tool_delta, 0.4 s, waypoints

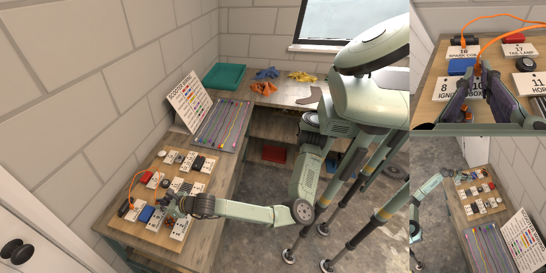R -225 735 441, -79 51 33, 39 1 92, 12. Base. Camera 812, -3 64 76, 100 5 0

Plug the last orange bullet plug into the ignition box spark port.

R478501512500501500494 B500500500
